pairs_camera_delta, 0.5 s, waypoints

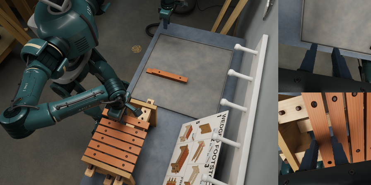R -66 98 900, 6 51 86, -36 81 -46, 27. L 151 -373 1223, 7 50 86, -39 81 -44, 30. Base. Camera 1863, -7 -51 -86

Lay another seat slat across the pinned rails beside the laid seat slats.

R: position x=+2 y=+8 z=+14 rotation rx=-0.4 ry=-0.1 rz=-0.8 grip=-27 | L: position x=+0 y=+0 z=+0 | base forward=+0 left=+0 turn_left=+0.0
